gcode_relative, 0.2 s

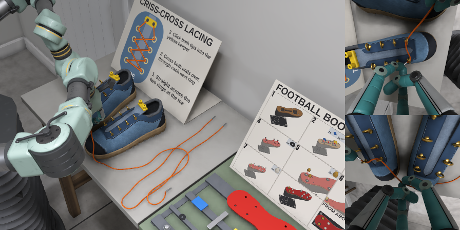R 452 -6 92, 1 26 -97, -6 -96 -26, 11, tips 0 24 113, 8 2 146, -7 3 146. L 446 126 98, 26 -10 -96, -56 -83 -6, 9, tips 0 -28 102, 4 -1 145, -5 -1 145. Base. Camera 461 -954 1000, 18 69 -70, 97 -26 0

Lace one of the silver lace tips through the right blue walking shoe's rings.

T1 G91 G1 X0.0 Y-1.3 Z0.1 A0.0 B0.0 C0.0 S0.0
T2 G91 G1 X1.0 Y-2.4 Z-0.9 A0.3 B1.6 C-3.4 S19.7
